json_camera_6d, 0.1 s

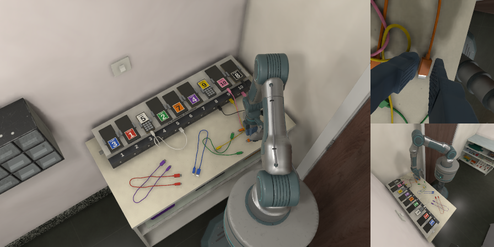R 339 70 1741, 13 66 74, 38 66 -65, 20. Base. Camera 2403, -3 -48 -88
{"arm": {"position": [0.339, 0.070, 1.741], "rotation": [0.916, -0.368, 0.162, 0.379, 0.657, -0.651], "gripper": 0.020}, "base": [0.000, 0.000, 0.000]}

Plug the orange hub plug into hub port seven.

{"arm": {"position": [0.341, 0.080, 1.752], "rotation": [0.919, -0.361, 0.159, 0.372, 0.660, -0.652], "gripper": 0.020}, "base": [0.000, 0.000, 0.000]}
